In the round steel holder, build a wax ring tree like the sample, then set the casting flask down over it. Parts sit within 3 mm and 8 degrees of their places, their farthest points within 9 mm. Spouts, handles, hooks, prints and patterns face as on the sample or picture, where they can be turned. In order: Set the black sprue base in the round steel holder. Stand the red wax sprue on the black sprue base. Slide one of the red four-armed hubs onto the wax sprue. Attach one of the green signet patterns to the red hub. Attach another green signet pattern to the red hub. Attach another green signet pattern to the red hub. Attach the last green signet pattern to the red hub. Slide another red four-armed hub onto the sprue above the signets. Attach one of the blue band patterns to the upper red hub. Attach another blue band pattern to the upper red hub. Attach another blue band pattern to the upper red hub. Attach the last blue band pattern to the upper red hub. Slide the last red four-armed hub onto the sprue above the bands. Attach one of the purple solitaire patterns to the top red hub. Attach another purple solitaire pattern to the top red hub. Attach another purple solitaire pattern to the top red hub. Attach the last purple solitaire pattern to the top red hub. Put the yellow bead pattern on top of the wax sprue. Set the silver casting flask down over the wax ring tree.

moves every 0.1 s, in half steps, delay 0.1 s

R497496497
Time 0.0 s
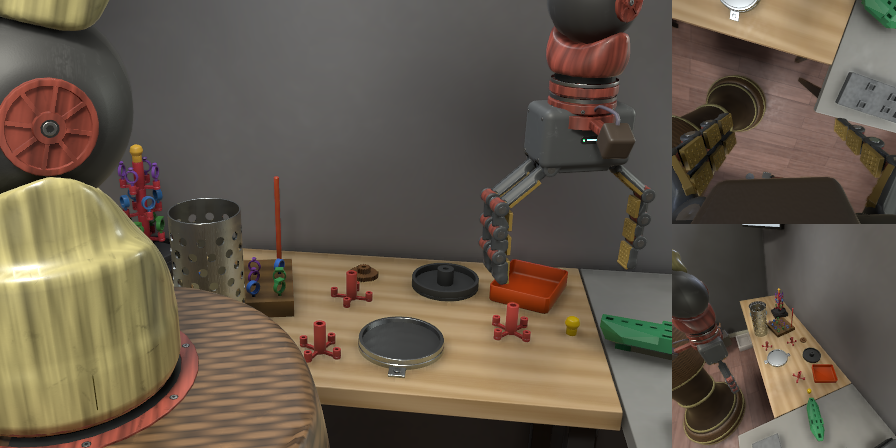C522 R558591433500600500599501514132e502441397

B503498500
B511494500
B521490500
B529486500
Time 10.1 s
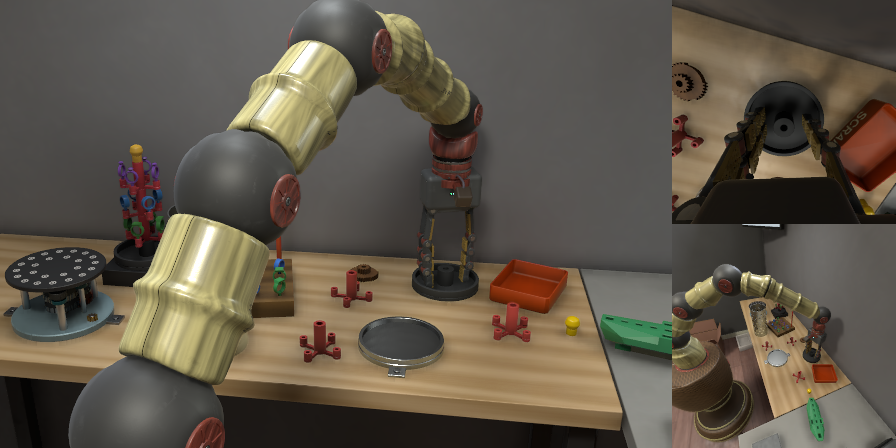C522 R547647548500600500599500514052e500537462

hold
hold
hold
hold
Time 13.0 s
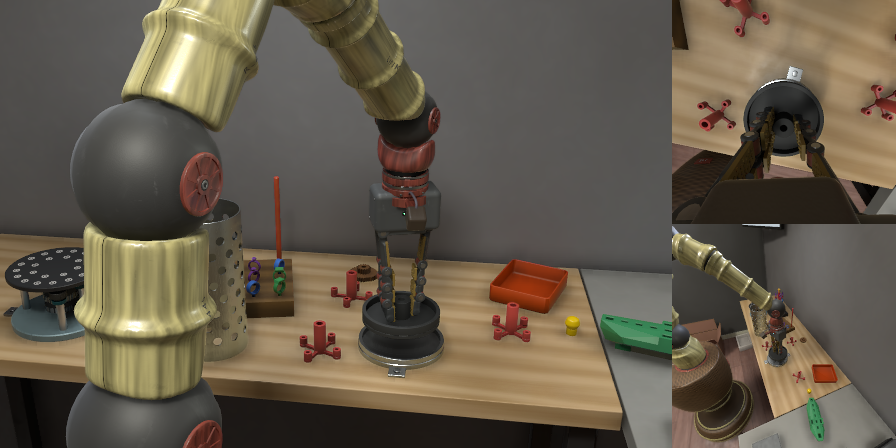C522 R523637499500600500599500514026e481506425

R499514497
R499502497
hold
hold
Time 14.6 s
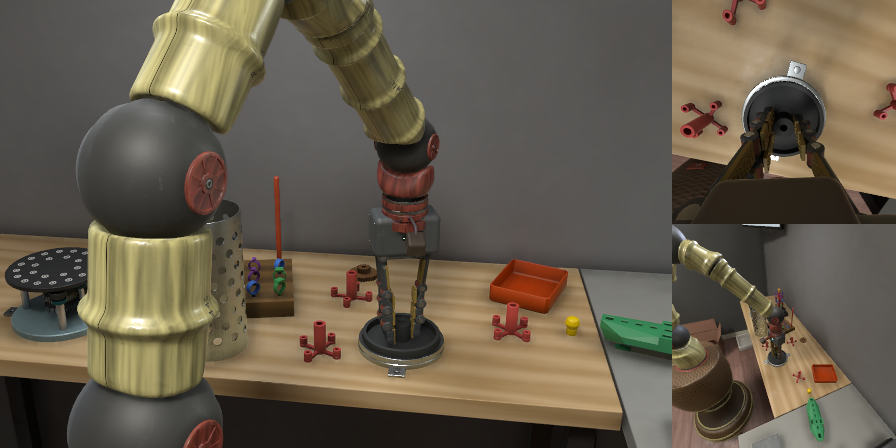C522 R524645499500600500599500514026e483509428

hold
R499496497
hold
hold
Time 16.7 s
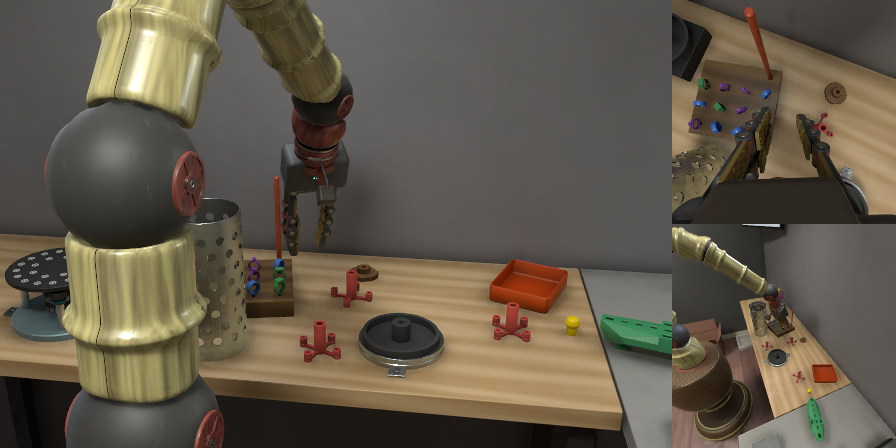C522 R485624538488589544596500528036e469505423

R456492555517494505500
R473502541509498504500
R488502521
hold
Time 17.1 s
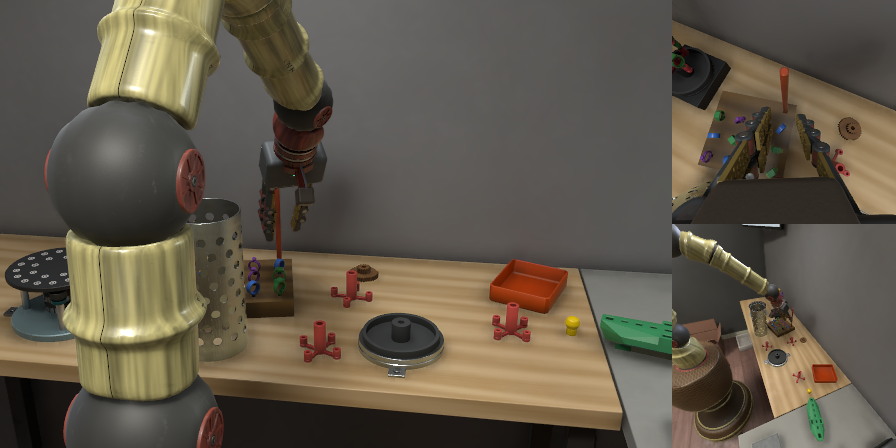C522 R478624547484585550595500530036e468507427

hold
hold
hold
R500498500
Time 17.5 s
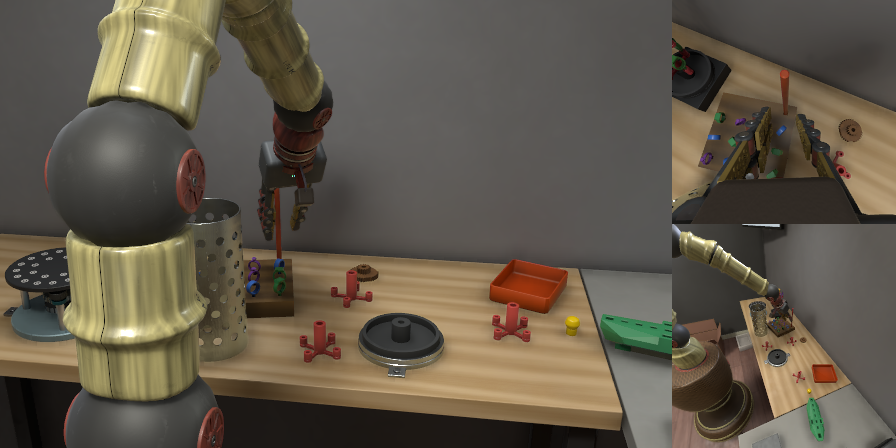C522 R478623547484585551595500530036e468507427

R500498500
R502498501
hold
hold
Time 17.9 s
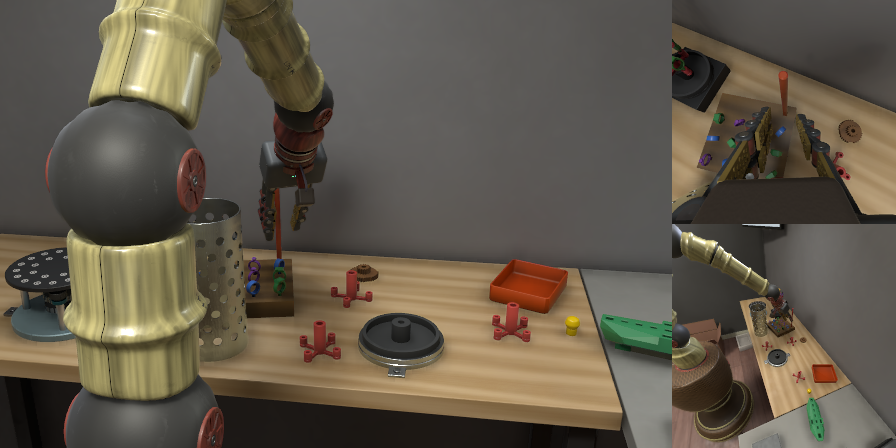C522 R478624548484585551595500531036e469507427

hold
R496500509
R495504522
R494508528
R493508525
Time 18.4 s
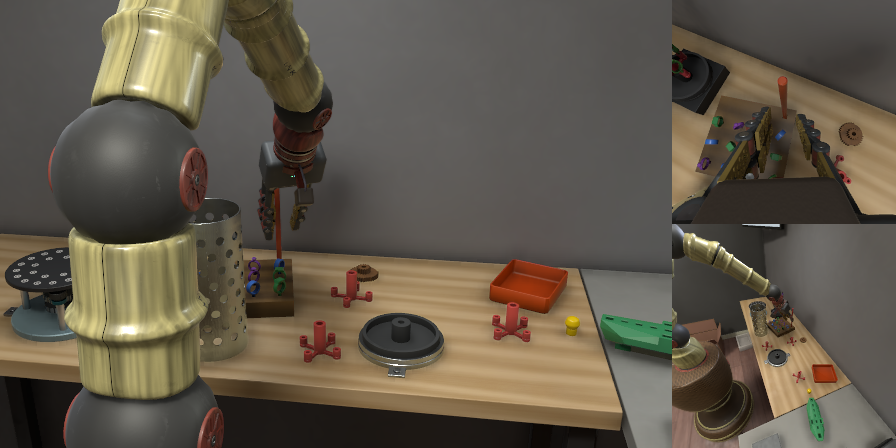C522 R478625551484585550595500531036e469509431

R492506523
R492504518
R495502511
hold
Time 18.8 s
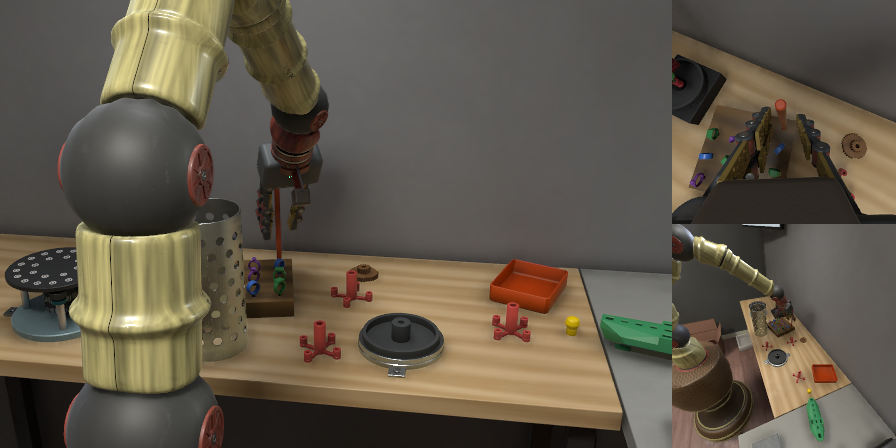C522 R476627556484585550595500531036e469510435

hold
R500496496500498500464
hold
hold
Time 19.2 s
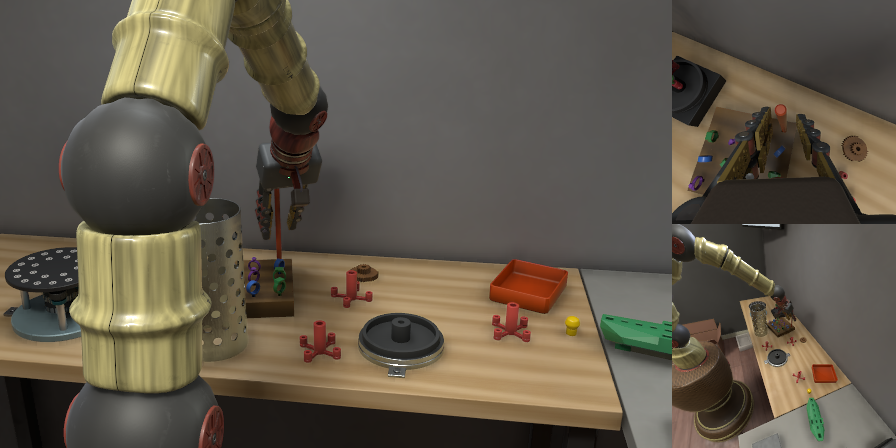C522 R476627556484585550595500531036e469511435

hold
hold
hold
hold
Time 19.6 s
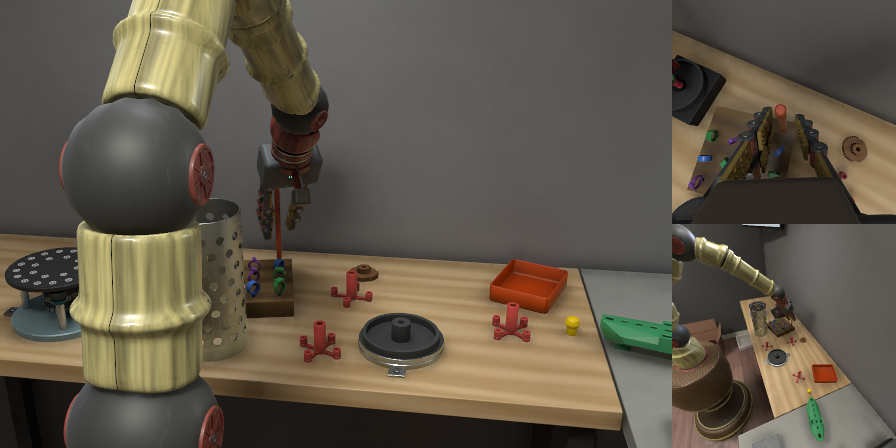C522 R476627556484585550595500531025e469511435

hold
hold
hold
hold
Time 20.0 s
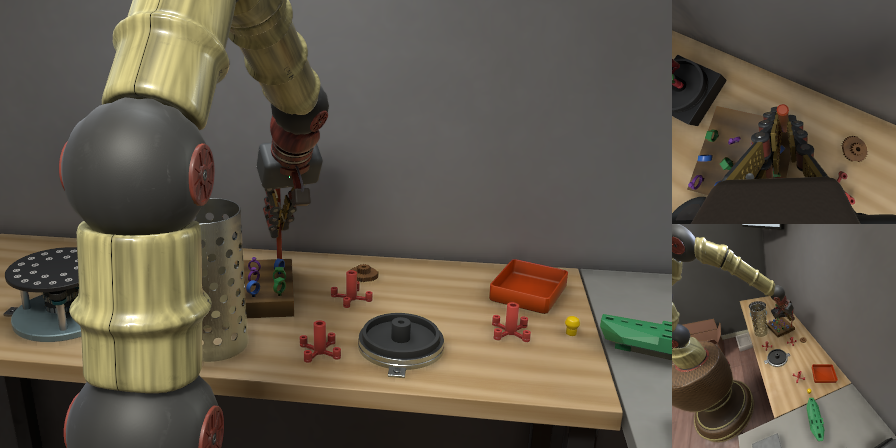C522 R476627556484585550595500531008e469511435

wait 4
R499496497
hold
R498494495
hold
R499496497
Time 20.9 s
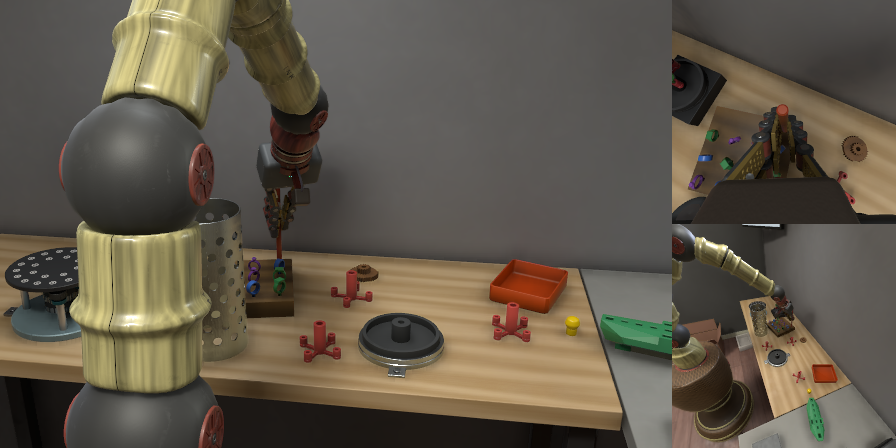C522 R476627556484585550595500531008e469510435

hold
R499494497
R499480497
R500464496
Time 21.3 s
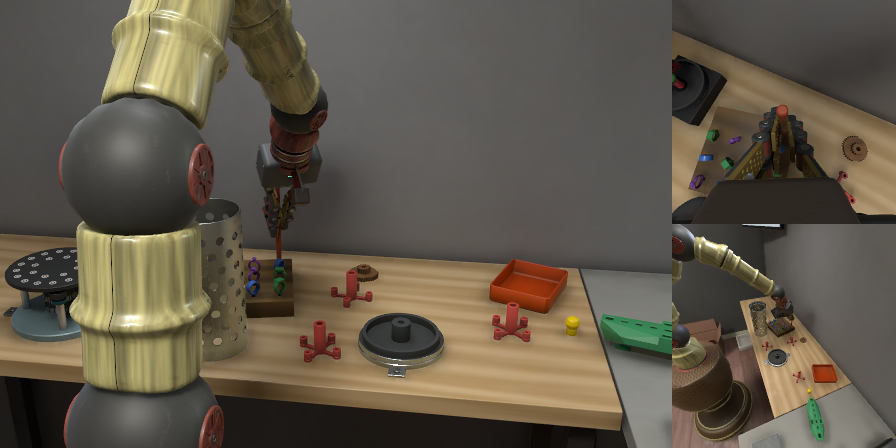C522 R476626556484585550595500531008e469510434

R502454496
R502452495
R512444488
R526438476
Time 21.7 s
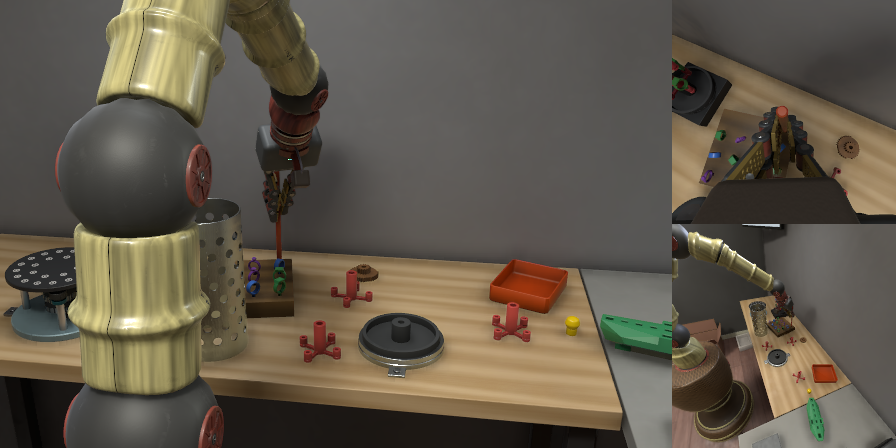C522 R476617555484585550595500531008e468507429

R547446459
R560460444
R567476433
R569490428
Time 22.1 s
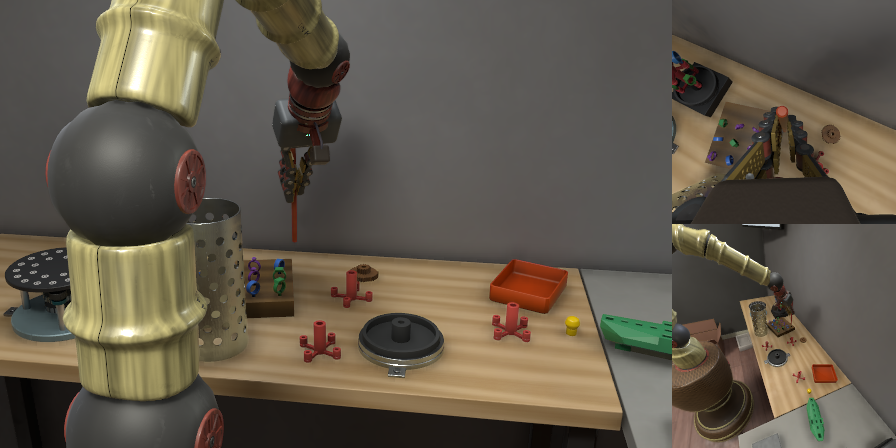C522 R487607546483585551595500531008e470503419

R568498425
R564502421
R561504418
R561506418
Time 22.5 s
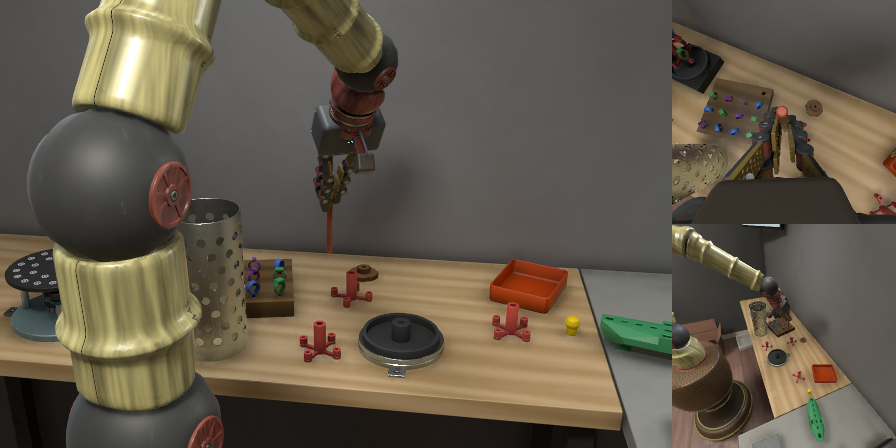C522 R501607530483584551595500531008e471501409

R559508417
R557508416
R557508416
R552512418
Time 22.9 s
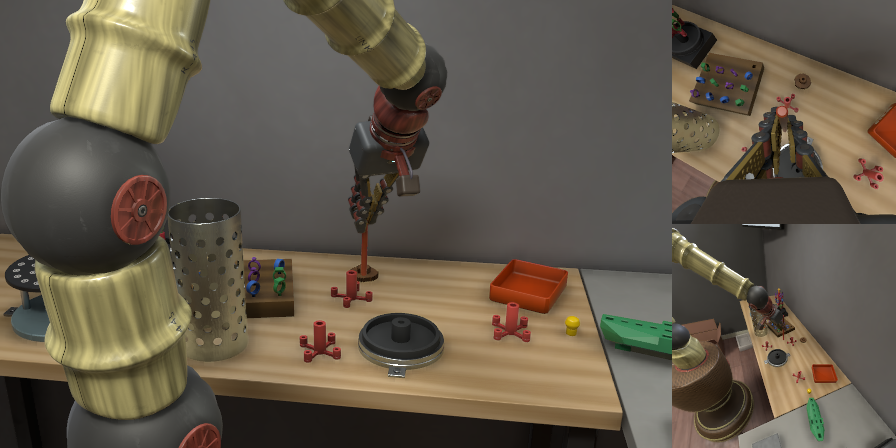C522 R514608512483584551595500531008e471500402

R544514430
R536514444
R522522466
R509528484
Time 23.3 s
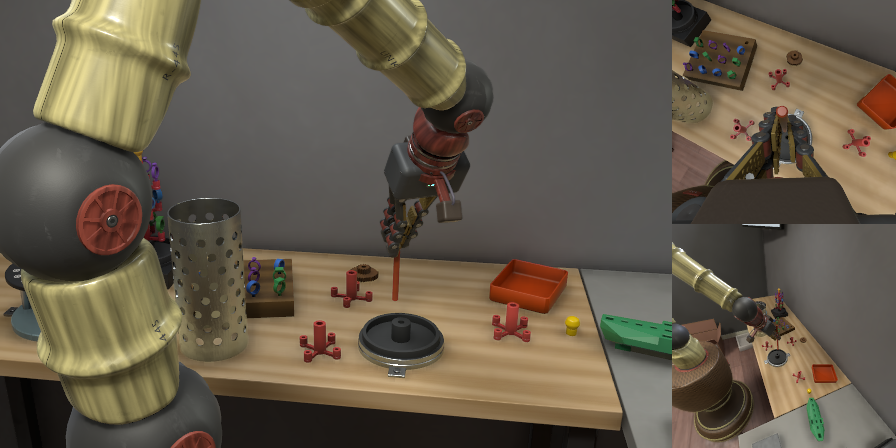C522 R524611498483584551595500531008e472500399

R501520494
Re505490504
hold
R499496497
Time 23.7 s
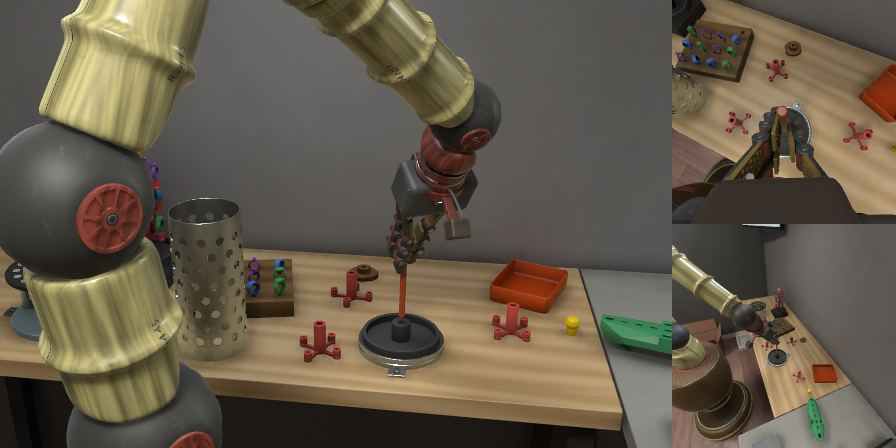C522 R524615497483585550595500531008e473500400

hold
R498500499
R497502501
R498506499
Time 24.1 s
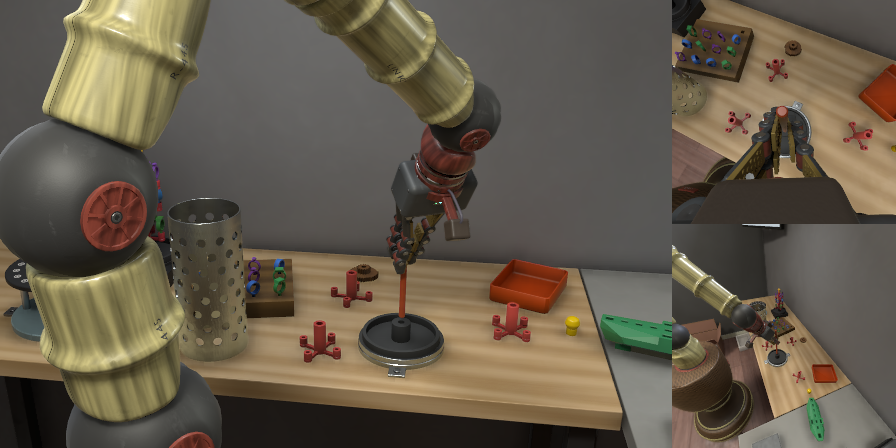C522 R524616497483585550595500531008e473501400

R499510497
R499510497
R498508499
R498508499
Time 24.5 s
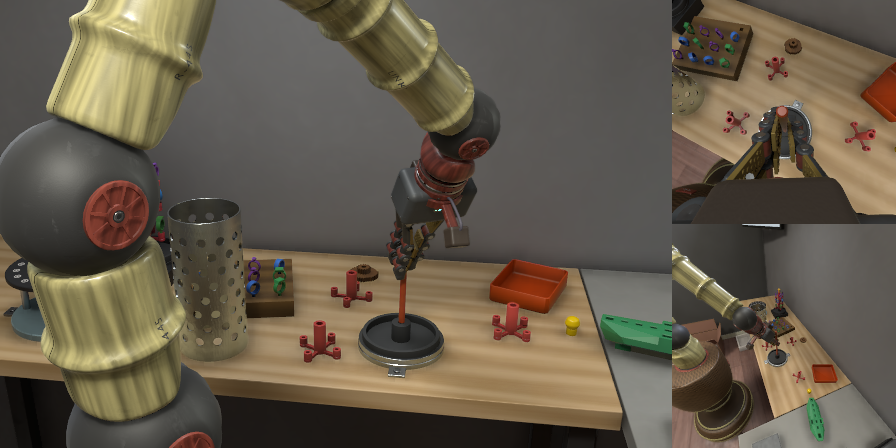C522 R524619498483585550595500531008e474501401

R499508497
R499506497
hold
hold
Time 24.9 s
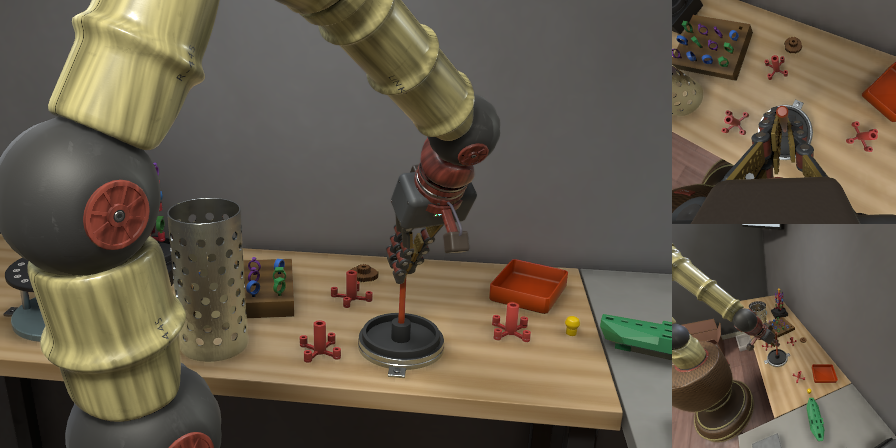C522 R524620498483585550595500531007e475501402

R499510497
R499518497
R499522497
R499522497
R499522497
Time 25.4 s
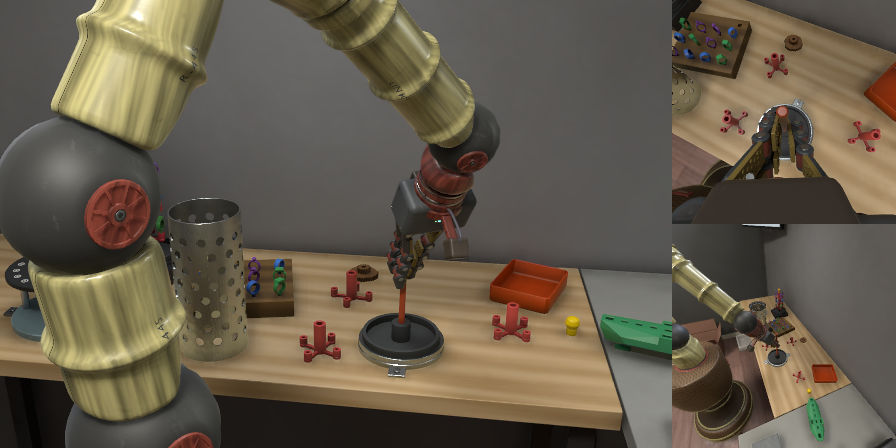C522 R524623497483585551595500531007e476502403

R499520497
R498514499
hold
hold
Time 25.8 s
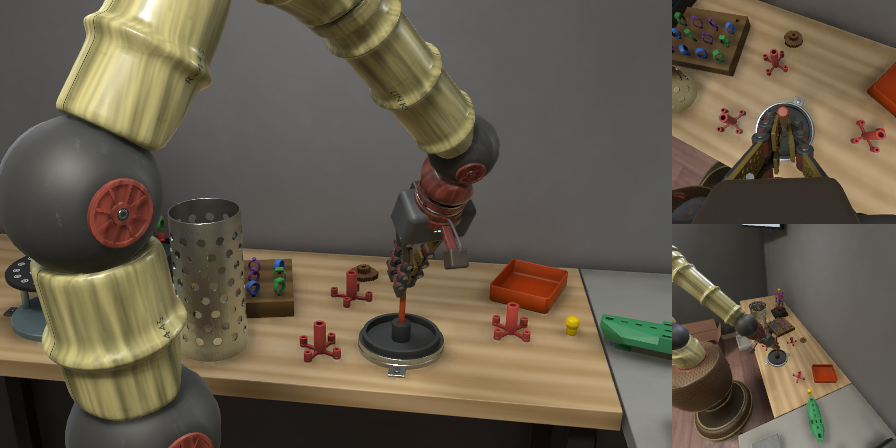C522 R524625497483585550595500531007e477503404

R497502497501500498522
R497498497
hold
hold
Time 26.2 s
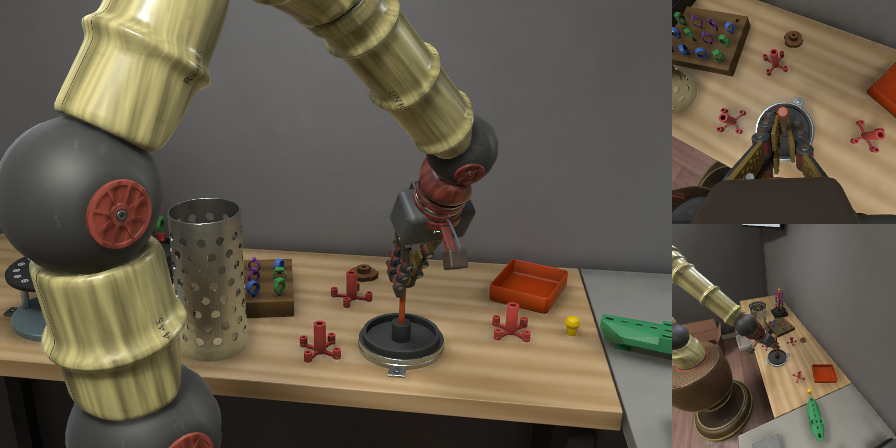C522 R524625497483585551595500531007e476503404

hold
R498494499
hold
hold
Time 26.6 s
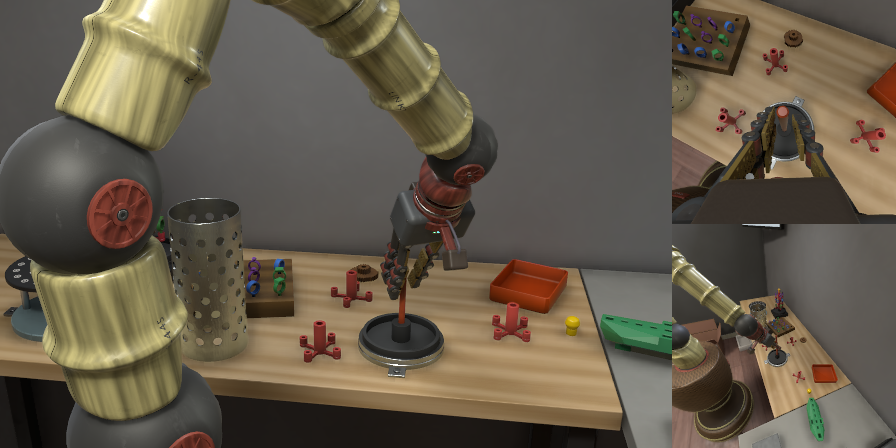C522 R524625498484585551595500531030e476503404

hold
R504486482
R507476466
R501474459
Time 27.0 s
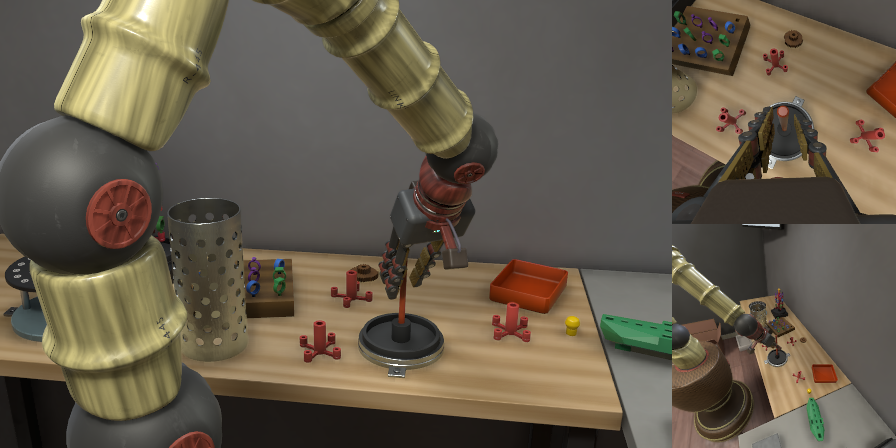C522 R525623495484585551595500531030e475502401

R489480460498500499500
R465492469492500499500
R445504480486500496500
R434512497481500494500
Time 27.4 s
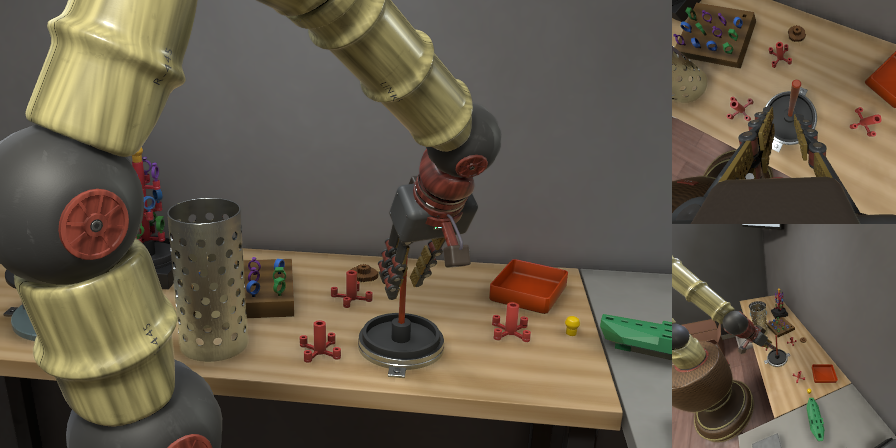C522 R520621488485586548595500531030e468500396

R434514516479500493506
R446514542479500493500
R461512564476500494500
R478508580475500493500
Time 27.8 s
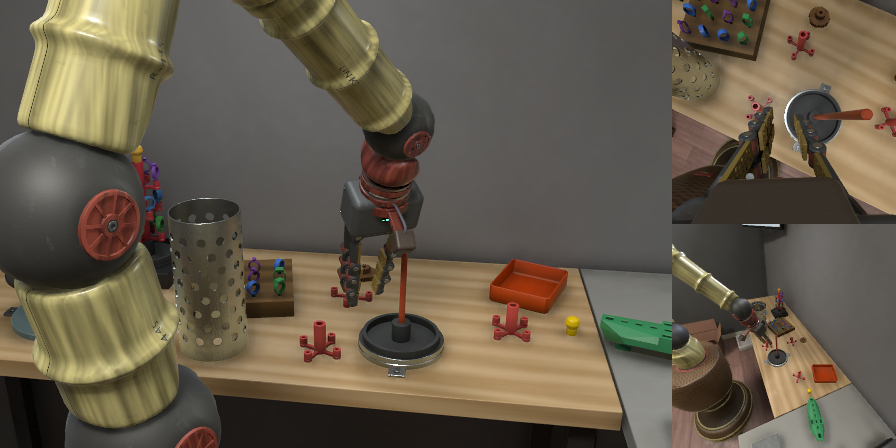C522 R508624494490594534595499531030e468499402

R489506589475500493500
R497504595475502493500
R500504594475502491500
R501506592475500491500
